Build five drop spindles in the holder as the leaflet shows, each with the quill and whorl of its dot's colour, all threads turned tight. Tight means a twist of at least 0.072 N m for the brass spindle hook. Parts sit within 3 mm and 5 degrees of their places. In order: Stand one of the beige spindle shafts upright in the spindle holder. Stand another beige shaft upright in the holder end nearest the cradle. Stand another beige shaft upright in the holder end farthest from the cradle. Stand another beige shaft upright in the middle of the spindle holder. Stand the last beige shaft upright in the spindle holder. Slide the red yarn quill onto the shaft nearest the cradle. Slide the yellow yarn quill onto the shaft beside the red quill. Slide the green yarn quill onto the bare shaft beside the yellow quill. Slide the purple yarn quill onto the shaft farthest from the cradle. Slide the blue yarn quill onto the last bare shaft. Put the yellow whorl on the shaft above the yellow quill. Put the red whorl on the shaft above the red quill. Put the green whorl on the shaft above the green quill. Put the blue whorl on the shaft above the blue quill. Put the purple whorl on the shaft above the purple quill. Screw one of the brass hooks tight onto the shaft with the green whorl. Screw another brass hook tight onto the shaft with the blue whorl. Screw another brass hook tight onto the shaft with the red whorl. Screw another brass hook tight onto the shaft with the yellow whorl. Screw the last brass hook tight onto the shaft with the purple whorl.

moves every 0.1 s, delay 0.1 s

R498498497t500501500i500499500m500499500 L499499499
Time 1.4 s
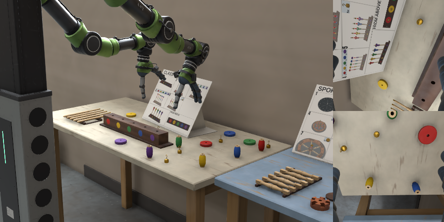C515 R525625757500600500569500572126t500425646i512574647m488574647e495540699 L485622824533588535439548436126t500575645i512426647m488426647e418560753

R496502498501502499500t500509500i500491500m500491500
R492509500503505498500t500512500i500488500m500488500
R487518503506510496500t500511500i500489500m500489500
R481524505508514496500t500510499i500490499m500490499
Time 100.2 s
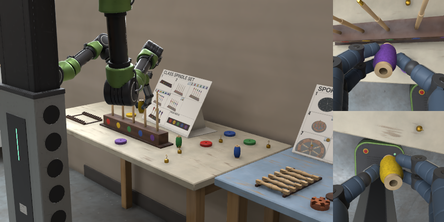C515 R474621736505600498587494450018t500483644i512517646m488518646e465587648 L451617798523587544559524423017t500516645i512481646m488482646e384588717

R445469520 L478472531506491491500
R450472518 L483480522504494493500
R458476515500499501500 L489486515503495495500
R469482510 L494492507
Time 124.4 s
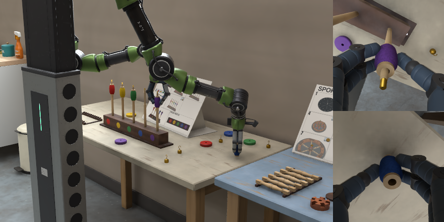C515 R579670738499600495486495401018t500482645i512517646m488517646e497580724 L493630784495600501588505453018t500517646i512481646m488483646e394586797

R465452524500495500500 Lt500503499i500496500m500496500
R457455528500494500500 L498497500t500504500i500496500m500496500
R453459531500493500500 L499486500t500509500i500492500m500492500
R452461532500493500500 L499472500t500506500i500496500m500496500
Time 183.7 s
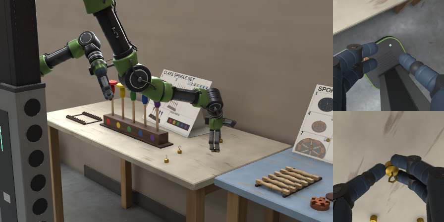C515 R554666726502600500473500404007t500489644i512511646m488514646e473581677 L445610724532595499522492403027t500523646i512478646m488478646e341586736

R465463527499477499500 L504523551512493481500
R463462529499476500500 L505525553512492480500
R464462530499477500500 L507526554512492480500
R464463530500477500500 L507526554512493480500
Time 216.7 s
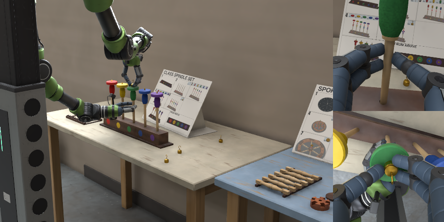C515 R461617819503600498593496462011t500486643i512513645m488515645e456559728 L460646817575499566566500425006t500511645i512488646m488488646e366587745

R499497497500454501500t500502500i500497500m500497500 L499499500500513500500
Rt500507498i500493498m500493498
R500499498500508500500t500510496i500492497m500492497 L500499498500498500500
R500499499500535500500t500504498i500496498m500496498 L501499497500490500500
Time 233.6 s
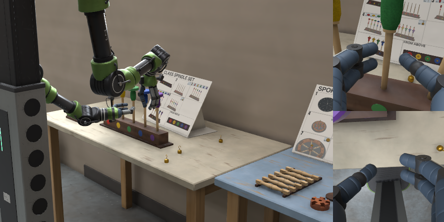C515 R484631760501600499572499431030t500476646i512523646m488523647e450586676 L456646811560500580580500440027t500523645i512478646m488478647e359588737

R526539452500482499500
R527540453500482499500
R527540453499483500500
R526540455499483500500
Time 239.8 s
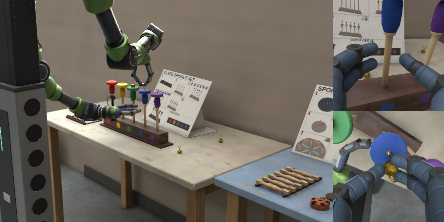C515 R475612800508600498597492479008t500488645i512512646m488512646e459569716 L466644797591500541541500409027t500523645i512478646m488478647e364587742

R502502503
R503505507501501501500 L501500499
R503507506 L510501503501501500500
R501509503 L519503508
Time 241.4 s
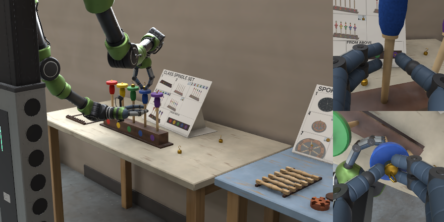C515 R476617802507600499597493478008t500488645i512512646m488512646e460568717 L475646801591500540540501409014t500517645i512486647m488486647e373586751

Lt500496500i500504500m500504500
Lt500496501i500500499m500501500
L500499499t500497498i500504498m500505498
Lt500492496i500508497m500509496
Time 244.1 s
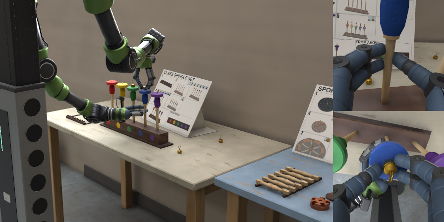C515 R476617802504600499590496456015t500484645i512516646m488516646e459571713 L475646801587499549549500413006t500513645i512489646m488489647e371587747

R499497499500454501500t500501500i500501500m500501500 L499499500500513501500
Rt500504499i500498500m500497500
R499498499500508500500t500502500i500498500 L500499498500498500500
R500499499500535500500t500503499 L500499497500490500500
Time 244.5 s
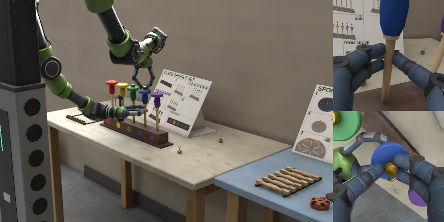C515 R476616802503600501600497504012t500486645i512515646m488515646e462565721 L475646801593500537537500407006t500513645i512489646m488489647e374585752

R500499499500556500500t500506497i500495498m500495498 L501499496500484500500
R501499499500567500500t500508497i500495498m500493498 L501499496500482500500
R501499500500571500500t500508497i500494498m500492497 L501499497501480500500
R501499501501572500500t500509496i500493497 L501499497500480500500
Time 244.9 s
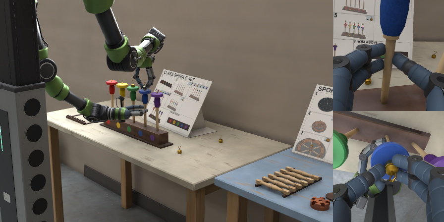C515 R476616802503600497582496443008t500488644i512513646m488514646e460570714 L475646801585500553553500415006t500513645i512489646m488489647e370587747

R501500501501569500500t500510496i500492497m500491496 L501500498500481500500
R501500501501563499500t500507497i500494498m500493497 L501500498500483500500
R501499501501546499500t500502499i500498499m500498499 L501500498500488500500
Rt500499500i500501500m500501500
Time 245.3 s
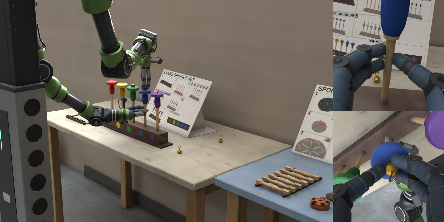C515 R477616803500600496516496401008t500488644i512513646m488514646e455576707 L475646801571500570570501429006t500513645i512489646m488489647e368587742

R499499499501493499500t500498500i500503500m500503500 L499499500500502500500
R498499498501466499500t500498500 L499499500500509500500
R498499498500444500500i500502500 L498499501500515500500
R498499498500433500500t500499500 L499499501500518500500
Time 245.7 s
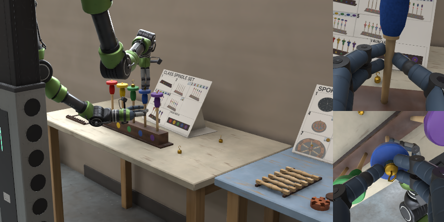C515 R476616802502600497527496404013t500486644i512515646m488516646e454576706 L475646801573500568568500427006t500513645i512489646m488489647e368587742

R498499498500428501500 L498500502500520500500
R498499498501428501500 L498500502500520500500
R499498498501431501500 L498500502500519500500
R499498498500437501500t500501502i500498501m500497501 L498499501500517500500
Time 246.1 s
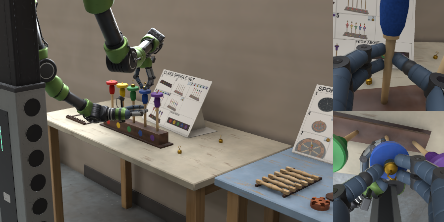C515 R476616802504600499590496456014t500485644i512516646m488517646e459571713 L475646801587500549549500413006t500513645i512489646m488489647e370587746

R499498498500454501500i500497501 L499499500500513500500
Rt500502501i500496501m500496501
R499499499500508500500t500504499i500497499m500497499 L500499498500498500500
R500499500500535500500t500508496i500494497m500494497 L501499497500490500500
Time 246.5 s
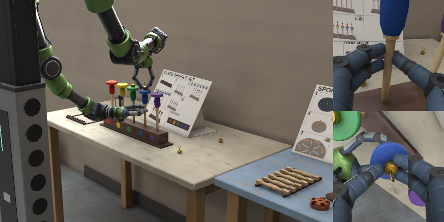C515 R476616802503600501600497505011t500486646i512514647m488514647e462565721 L475646801593499537537500407006t500513645i512489646m488489647e374585752

R500500500500556500500t500509496i500493497m500493497 L501499496500484500500
R501499500500567500500t500506497i500495498m500495498 L501499496500482500500
R501499500500572500500t500506497i500494498m500495498 L501499496500480500500
R501499500501572500500t500507497m500494498 L501499497500480500500
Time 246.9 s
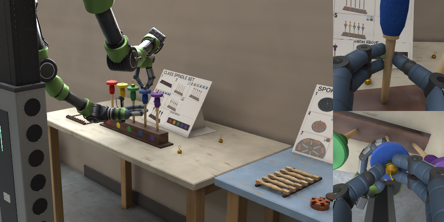C515 R476616802503600497582496443008t500488645i512513646m488513646e460570714 L475646801585500553553500415006t500513645i512489646m488489647e371587747

R500499500501569500500t500508497i500493498m500493498 L501500497500481500500
R500499500501562499500t500507498i500494498m500494498 L501500498500483500500
R500499500501546499500t500502499i500498499m500498499 L500500498500488500500
R500499500501527499500t500499500i500501500m500501500 L500500498500493500500
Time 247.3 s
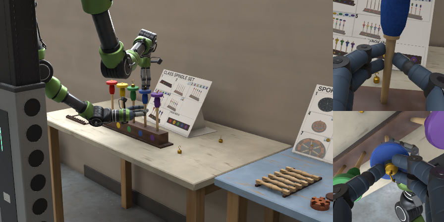C515 R477616803500600496516496401008t500488645i512513646m488513646e455576706 L475646801571499570570500429006t500513645i512489646m488489647e369587743

R500499500501512500500t500498500i500503500m500503500
Rt500497500i500503500m500503500
hold
R499499499500500499500
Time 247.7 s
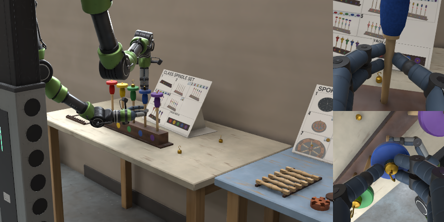C515 R477616803500600497500497400014t500485645i512516646m488516646e453577705 L475646801568500573573500432006t500513645i512489646m488489647e369587742

hold
hold
R499499498500481500500 L499499500500505500500
R499500497500460500500 L499499501500510500500
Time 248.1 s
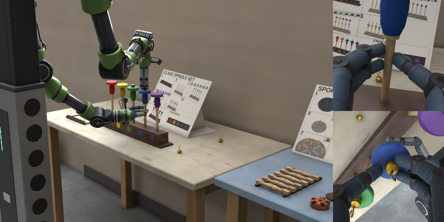C515 R476616803501600497500497400016t500484645i512517646m488516646e453577705 L475646800569499573573500431006t500513645i512489646m488489647e369587742

R499499497500441500500 L498499502500516500500
R499499498500433501500t500499500 L498499502500518500500
R498499498500429501500m500501500 L498499502500520500500
R498499498500428501500t500498500 L498499501500520500500
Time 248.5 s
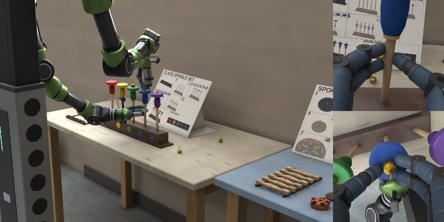C515 R476616802503600497563496422016t500484645i512517646m488516646e457574708 L475646801581499559559500419006t500513645i512489646m488489647e369587744

R498499498501430501500i500501500 L498499501500519500500
R499498498500437501500t500503500i500496500m500496500 L498500501500517500500
R499498498500454501500 L499500501500512500500
Ri500496500m500496500 L499499500
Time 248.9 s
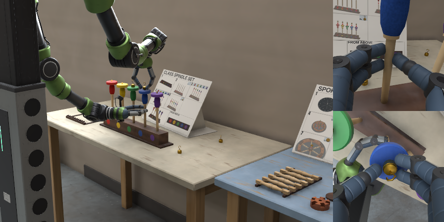C515 R476616802503600500600497492015t500484645i512516646m488516646e461567718 L475646801592499540540500408006t500513645i512489646m488489647e373586750

R499499498500508500500 L500499498501498501500
R500499499500535500500t500505498i500495498m500497498 L501499497501491501500
R500500499500556500500i500496498 L501499496500485500500
R501500500500567500500i500496498m500496498 L501499496500481500500
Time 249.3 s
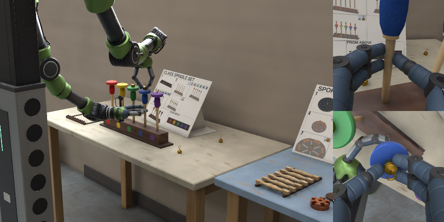C515 R476616802503600499598496481010t500486645i512513646m488513646e461566719 L475646801591500542542501409006t500513645i512489646m488489647e373586750

R501499500501571500500t500505498i500495498m500496499 L501499496500480500500
R501499501501572500500t500506497i500494498m500495498 L501499497500480500500
R500499500501569500500t500508497i500493498m500494498 L501499497500481500500
R500499500501563500500t500506497i500495498m500495498 L501500497500483500500
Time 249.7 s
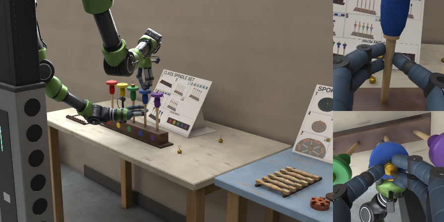C515 R476616802502600496551496414008t500487644i512513646m488512645e457574709 L475646801578500562562500422006t500513645i512489646m488489647e369587744

R500499500501546500500t500502500i500499500m500499500 L500500498500488500500
Rt500499500i500501500m500501500
R499499500500493499500t500497500i500503500m500503500 L499499500500502500500
R499499499500465499500t500498500 L499499500500509500500
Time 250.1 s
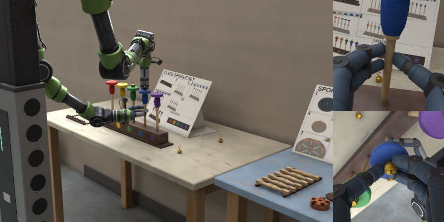C515 R476616802500600497504497400011t500486644i512514646m488513646e453577705 L475646801569500572572500431006t500513645i512489646m488489647e368587742

R498499498500444500500 L498499501500515500500
R498499498500433500500 L498499501500518500500
R498499498500429501500 L498499502500520500500
R498498498501428501500 L499499502500520500500
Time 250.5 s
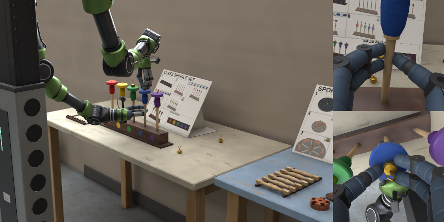C515 R476616802503600497563496423014t500484644i512516646m488515645e457574708 L475646801581500559559500419006t500513645i512489646m488489647e369587744

R498498498501430501500t500499500m500501500 L499500502500519500500
R498499498501437501500t500502501i500497500m500499501 L498500501500517500500
R499499498500454501500m500498501 L498499500500513500500
Rm500497501
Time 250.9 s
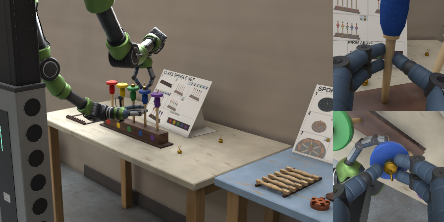C515 R476616802504600501600496492014t500485645i512515646m488515646e461567718 L475646801592499540540500408006t500513645i512489646m488489647e373586750

R500499499499508500500t500502500m500499500 L500499498500498500500
R500499499500535500500t500507497i500495498m500496498 L501499497500490500500
R500499500500556500500t500512494i500491496m500492496 L501499496500484500500
R501499499500567500500 L501499496500481500500
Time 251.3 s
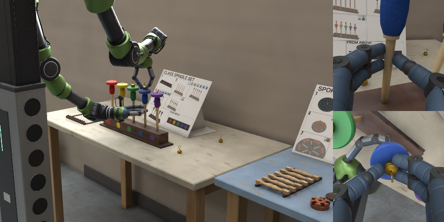C515 R476616802503600499598496481009t500487645i512513646m488513646e461566719 L475646801590500543543500410006t500513645i512489646m488489647e373586751

R501499500501571500500t500511496i500490497m500490497 L501499497500480500500
R501499500501572500500t500510496 L501499497500480500500
R501499501501569500500 L501500498500481500500
R501499501501563499500t500508497i500493498m500493498 L501500498500483500500
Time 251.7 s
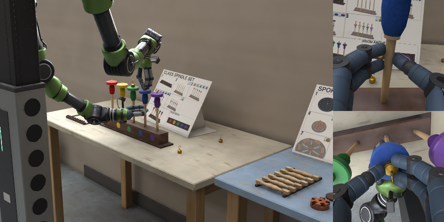C515 R476616802502600496551496414007t500488644i512512646m488512646e457574709 L475646801578499563563500422006t500513645i512489646m488489647e369587744

R500499501501546499500t500503499i500498499m500498499 L500500498500488500500
Rt500499500i500501500m500501500
R499499499501493499500t500498500i500503500m500502500 L499499500500502500500
R499499498500465499500t500498500m500502500 L499499500500509500500
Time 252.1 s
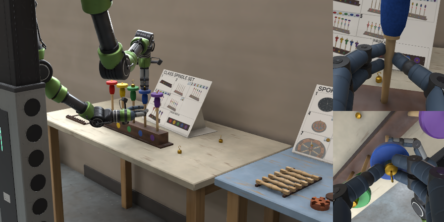C515 R476616803500600497504497400010t500486645i512513646m488514647e453577705 L475646801569500572572500431006t500513645i512489646m488489647e368587742

R498499498500444500500m500502499 L499499501500515500500
R498499498500433500500 L499499501500519500500
R498499498500429501500 L498499502500520500500
R499498498501428501500 L498500502500520500500
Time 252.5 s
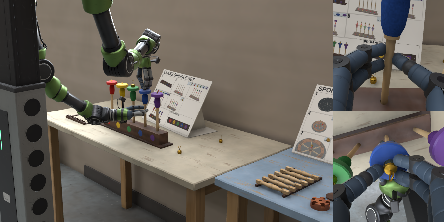C515 R476616802503600497563496423014t500485645i512515646m488516646e457574708 L475646801581499559559500419006t500513645i512489646m488489647e369587744

R498498499501431501500 L498500501500519500500
R498498498500437501500t500502501i500497500m500498501 L498500501500517500500
R499499498500454501500m500497501 L498499500500512501500
L499499500
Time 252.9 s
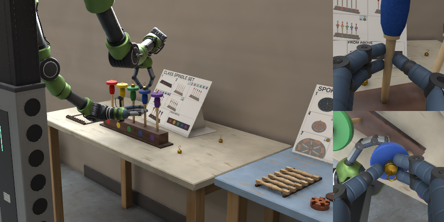C515 R476616802504600500600496492013t500485645i512514646m488516646e461567718 L475646801592499540540500408006t500513645i512489646m488489647e373586750

R500499499500508500500t500502499i500499500m500499500 L500499499500498500500
R500499500500535500500t500507496i500496498m500497498 L501499498501491500500
R500499500500556500500t500509495i500494497m500495497 L501499496501485500500
R500499499500567500500m500494497 L501499496500482500500
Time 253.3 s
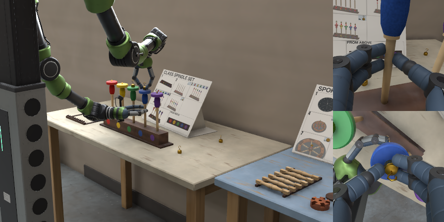C515 R476616802503600499598496481009t500488644i512513646m488514646e461566719 L475646801590500543543500410006t500513645i512489646m488489647e373586750

R501499500500572500500t500509496i500492497m500491497 L501499496500480500500
R501499500501572500500t500510496i500491497m500491497 L501499497500480500500
R501499501501569500500 L501499498500481500500
R500499501502563499500t500507497i500494498m500494498 L501500498500483500500
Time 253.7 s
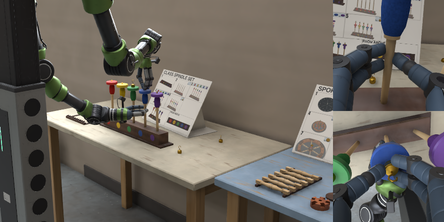C515 R476616802502600496551496414007t500488644i512512645m488513646e457574709 L475646801578500562562501422006t500513645i512489646m488489647e369587744

R500498501502546499500t500503499i500498499m500498499 L501500498500488500500
R500499500501528499500t500499500i500501500m500501500 L500500498500493500500
R500498500501513500500t500498500i500503500m500502500 L500500499500497500500
Rm500502500
